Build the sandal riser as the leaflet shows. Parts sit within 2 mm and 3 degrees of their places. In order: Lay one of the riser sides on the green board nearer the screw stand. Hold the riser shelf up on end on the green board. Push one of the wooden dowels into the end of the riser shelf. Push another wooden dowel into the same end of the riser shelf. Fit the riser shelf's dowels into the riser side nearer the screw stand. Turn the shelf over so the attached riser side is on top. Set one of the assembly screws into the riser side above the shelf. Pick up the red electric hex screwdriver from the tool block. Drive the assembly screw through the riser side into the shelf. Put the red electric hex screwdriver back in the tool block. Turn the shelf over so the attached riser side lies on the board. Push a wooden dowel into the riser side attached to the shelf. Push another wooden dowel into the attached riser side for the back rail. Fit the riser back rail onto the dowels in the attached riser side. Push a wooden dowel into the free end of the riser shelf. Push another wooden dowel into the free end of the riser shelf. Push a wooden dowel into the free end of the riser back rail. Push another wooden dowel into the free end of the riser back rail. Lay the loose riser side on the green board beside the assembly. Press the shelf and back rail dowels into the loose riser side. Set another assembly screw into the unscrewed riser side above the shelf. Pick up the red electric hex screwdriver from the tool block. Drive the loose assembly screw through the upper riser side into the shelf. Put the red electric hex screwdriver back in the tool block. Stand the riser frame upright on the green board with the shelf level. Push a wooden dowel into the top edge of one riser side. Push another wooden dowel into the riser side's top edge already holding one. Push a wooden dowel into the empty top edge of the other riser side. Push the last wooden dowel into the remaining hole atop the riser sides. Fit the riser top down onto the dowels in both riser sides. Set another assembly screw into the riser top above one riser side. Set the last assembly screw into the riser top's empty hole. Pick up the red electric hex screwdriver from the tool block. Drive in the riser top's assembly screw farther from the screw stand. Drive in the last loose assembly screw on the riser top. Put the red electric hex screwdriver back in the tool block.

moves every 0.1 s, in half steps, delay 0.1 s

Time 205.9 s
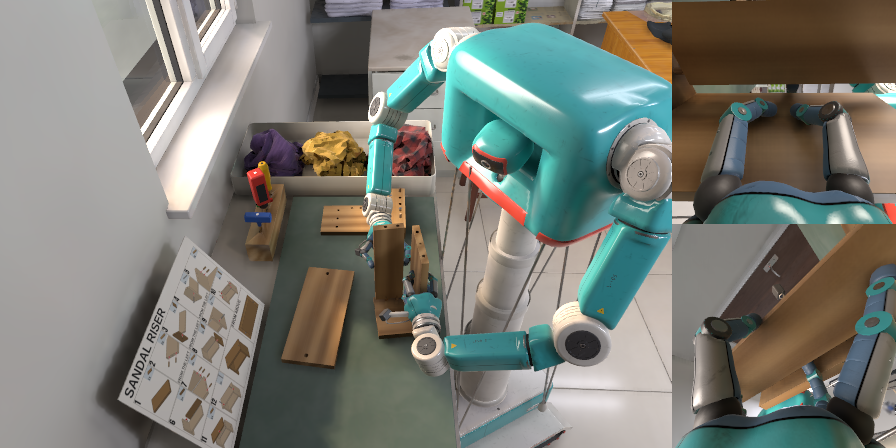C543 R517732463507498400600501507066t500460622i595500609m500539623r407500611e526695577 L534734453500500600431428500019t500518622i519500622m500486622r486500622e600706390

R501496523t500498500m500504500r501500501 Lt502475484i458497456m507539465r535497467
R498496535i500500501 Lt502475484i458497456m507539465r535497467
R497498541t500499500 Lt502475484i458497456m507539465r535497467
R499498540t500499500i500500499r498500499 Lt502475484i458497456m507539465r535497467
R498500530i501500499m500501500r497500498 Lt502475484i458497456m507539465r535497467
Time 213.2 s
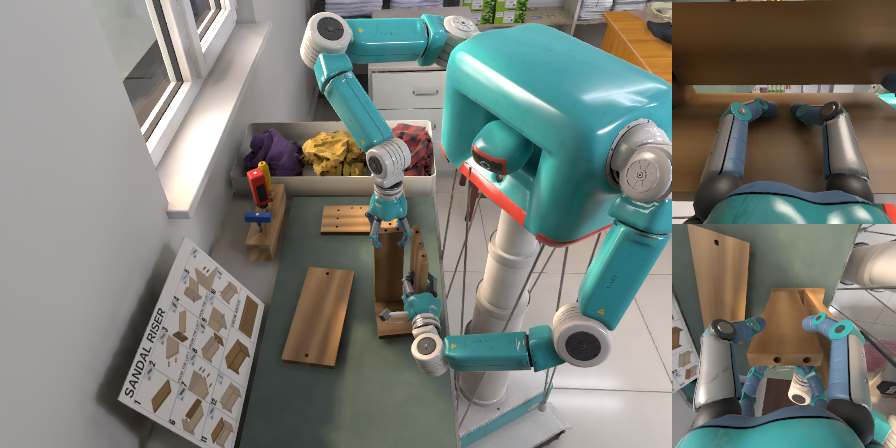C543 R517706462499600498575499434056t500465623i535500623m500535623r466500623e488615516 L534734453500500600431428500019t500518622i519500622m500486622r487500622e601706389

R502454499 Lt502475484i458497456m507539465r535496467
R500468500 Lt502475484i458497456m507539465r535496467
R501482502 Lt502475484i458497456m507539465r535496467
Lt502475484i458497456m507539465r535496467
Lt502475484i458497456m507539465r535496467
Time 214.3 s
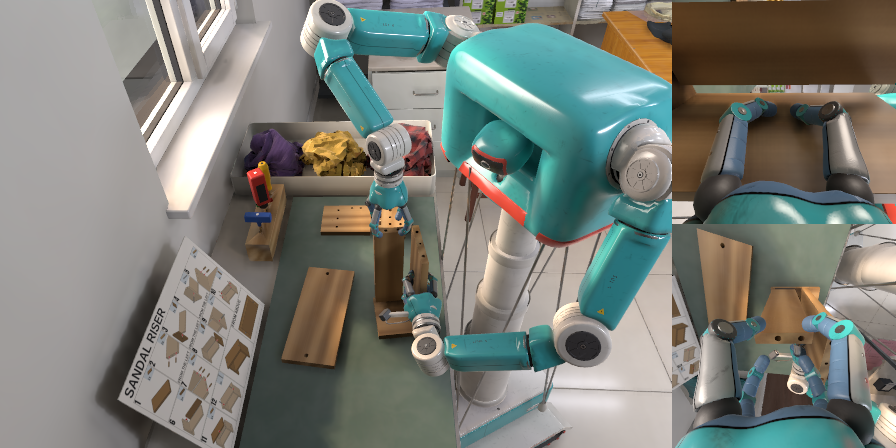C543 R518700462500600499575499434056t500465623i535500623m500535623r466500623e489609518 L534734453500500600431428500019t500518622i519500622m500486622r487500622e601706389

R503568500 Lt502475484i458497456m507539465r535496467
R501574502 Lt502475484i458497456m507539465r535496467
R503574503e499550480 Lt502475484i458497456m507539465r535496467
R504572507e502548480 Lt502475484i458497456m507539465r535496467
R503564510 Lt502475485i458497456m507539465r535496468
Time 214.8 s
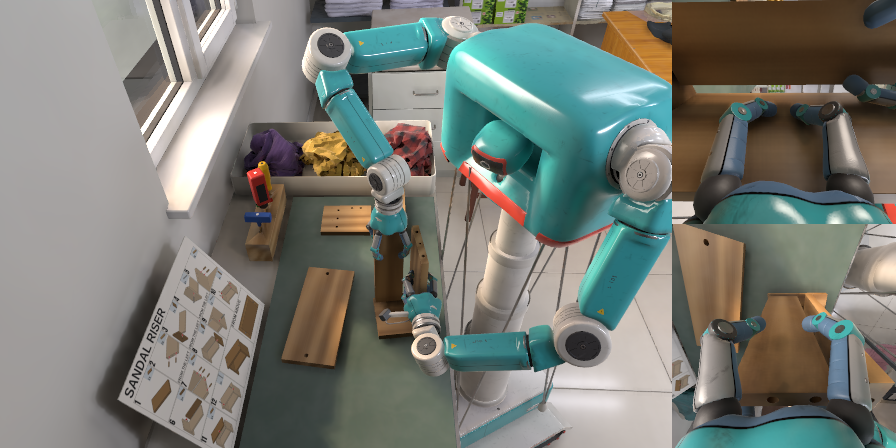C543 R518719462500600500575500434056t500465623i535500623m500535623r466500623e488622513 L534734453500500600431428500019t500518622i519500622m500486622r487500622e601706389

R504556512 Lt502475485i458497456m507539465r535496468
R505560516 Lt502475485i458497456m507539465r535496468
R497498500500500500500 Lt502475485i458497456m507539465r535496468
L500496500t502475484i458497456m507539465r535496467
Lt502475484i458497456m507539465r535496467
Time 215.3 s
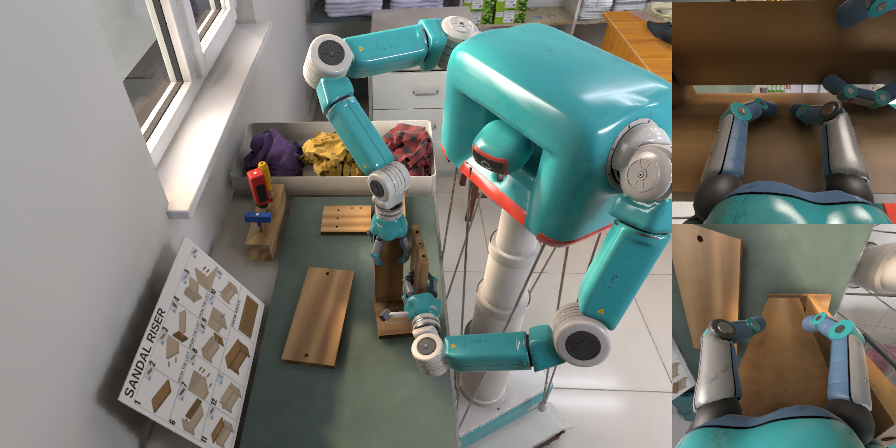C543 R517722462499600498576499435056t500465623i535500623m500535623r466500623e488625512 L534734453500500600431428500019t500518622i519500622m500486622r487500622e600706389

Lt502475484i458497456m507539465r535496467
R501502502 Lt502475485i458497456m507539465r535496468
R501500502 Lt502475485i458497456m507539465r535496468
R501492502 Lt502475485i458497456m507539465r535496468
R501478502 Lt502475485i458497456m507539465r535496468
R502458499 Lt502475485i458497456m507539465r535496468
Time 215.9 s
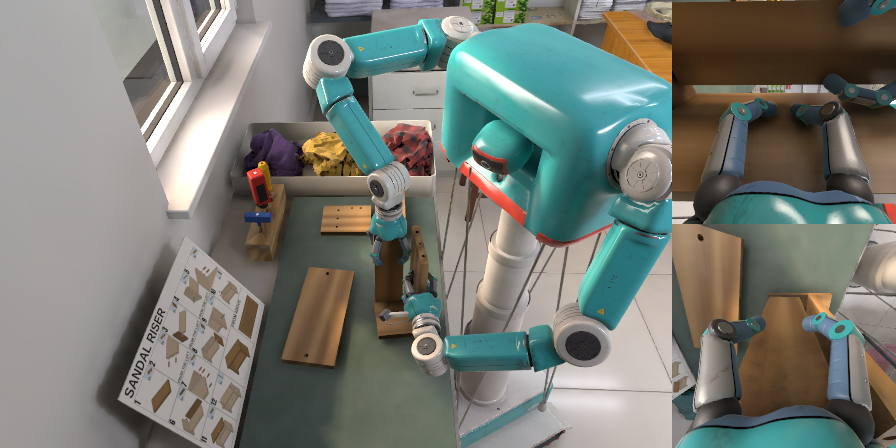C543 R517722462499600498576499434056t500465623i535500623m500535623r466500623e488625512 L534734453500500600431428500019t500518622i519500622m500486622r487500622e601706389

R502440499 Lt502475485i458497456m507539465r535496468
R501428502 Lt502475485i458497456m507539465r535496468
R501426502 Lt502475485i458497456m507539465r535496468
R501430502e505452516 Lt502475485i458497456m507539465r535496468
R501440502e507458512 Lt502475485i458497456m507539465r535496468
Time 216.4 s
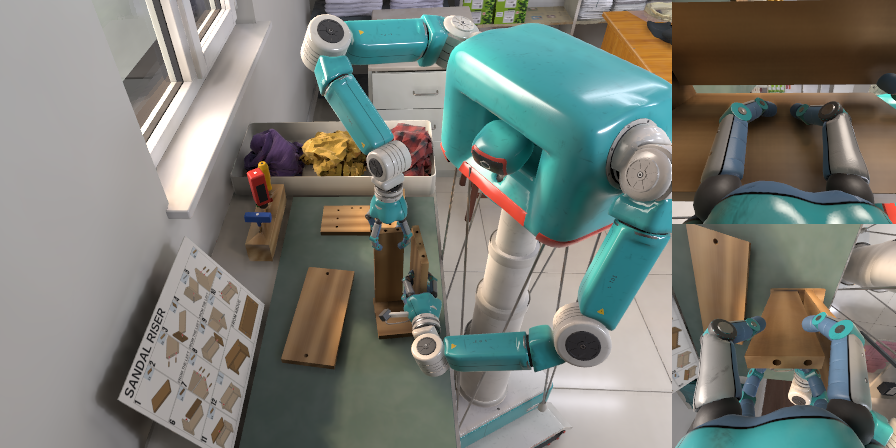C543 R517707462499600498576499434056t500465623i535500623m500535623r466500623e488615516 L534734453500500600431428500019t500518622i519500622m500486622r487500622e601706389

R501458502 Lt502475485i458497456m507539465r535496468
R501474502 Lt502475485i458497456m507539465r535496468
Lt502475485i458497456m507539465r535496468
Lt502475485i458497456m507539465r535496468
R503498500 Lt502475485i458497456m507539465r535496468
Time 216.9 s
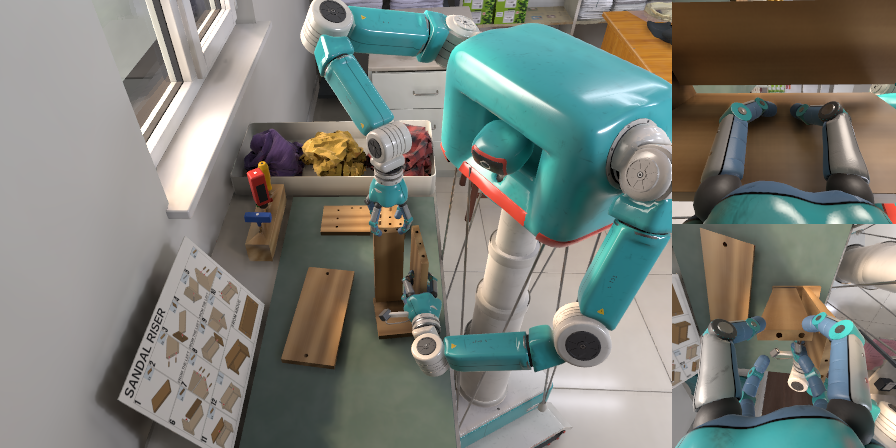C543 R517697462499600498576499435056t500465623i535500623m500535623r466500623e489608519 L534734453500500600431428500019t500518622i519500622m500486622r487500622e601706389

Lt502475485i458497456m507539465r535496468
Lt502475485i458497456m507539465r535496468
Rt500502500i498500500m500499500r502500500 Lt502475485i458497456m507539465r535496468
R499494511502500499500t500510500i490500500m500490500r510500500 L500498500t502475485i458497456m507539465r535496468
R496490529502500496500t500512500i488500500m500488500r512500500 Lt502475484i458497456m507539465r535496468
R485492561501500494500t500512500i488500500m500488500r512500500 L501500502t502475485i458497456m507539465r535496468
R474498588502500493500t500512500i488500500m500488500r512500500 L501502502t502475485i458497456m507539465r535496468
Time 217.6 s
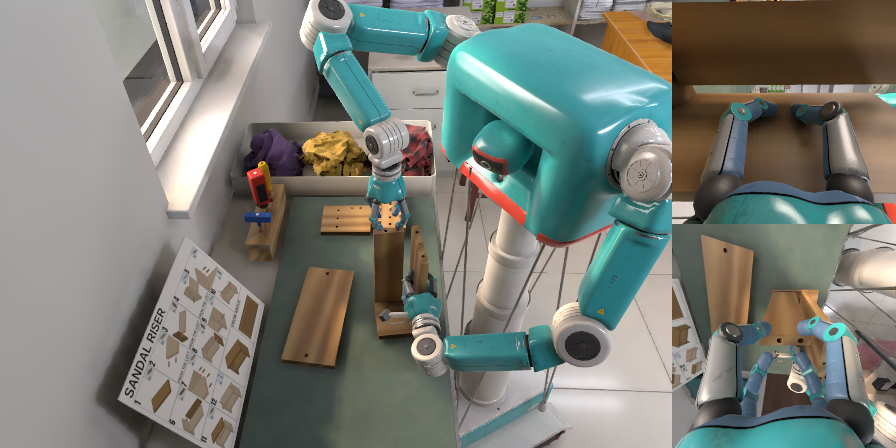C543 R517696466501600499576498435038t500475623i526500623m500526623r474500623e489607521 L534734453500500600431428500019t500518622i519500622m500486622r487500622e600706389

R465518603504500492500t500506498i491500497m500491497r509500497e487506601 Lt502475485i458497456m507539465r535496468
R462542606504500492500t500501500i499500500m500499500r502500500e490520598 L503504500t502475484i458497456m507539465r535496468
R464562602502500493500t500502499i496500499m500496499r504500499e494534590 Lt502475484i458497456m507539465r535496468
R469574598t500515493i480500490m500480490r520500489 Lt502475484i458497456m507539465r535496468
R480582596t500503501i497500501m500497501r502500501 Lt502475485i458497456m507539465r535496468
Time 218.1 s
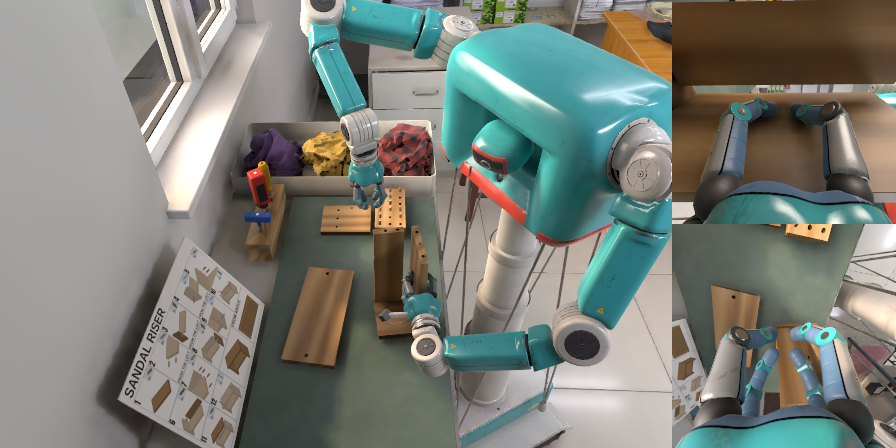C543 R507707493508600501575494434022t500483622i517500622m500518622r483500622e485611547 L534734453500500600431428500019t500518622i519500622m500486622r487500622e600706390

R492586594501500502500t500509496i487500493m500487493r513500493 Lt502475485i458497456m507539465r535496468
R506586593501500504500t500494504i508500505m500508505r492500505 Lt502475484i458497456m507539465r535496468
R519584593499500506500m500506503 Lt502475484i458497456m507539465r535496468
R535578593499500506500t500494503i508500504r492500504 Lt502475484i458497456m507539465r535496468
R548572593499500506500 Lt502475485i458497456m507539465r535496468
